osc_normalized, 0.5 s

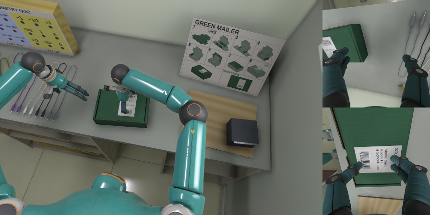R 526 -27 939, -1 2 -100, 100 -7 -1, 65, tips 0 -41 145, 12 40 147, -12 42 147. L 540 209 993, 2 -21 -98, 26 95 -19, 125, tips 0 72 146, 12 -70 147, -12 -70 147. Base. Camera 84 -167 1855, 42 -2 -91, 1 -100 3

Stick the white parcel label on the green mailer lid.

[0.027, -0.001, -0.067, -0.009, -0.022, 0.000, -0.02, 0.000, -0.011, -0.001, 0.000, 0.004, -0.004, 0.000, -0.012, -0.003, 0.000, 0.000, 0.000, 0.000, 0.000, 0.000, -0.97, 0.000, 0.000, 0.000, 0.000, 0.000, 0.000, 0.000, 0.000, 0.000, 0.000, 0.000, 0.000]
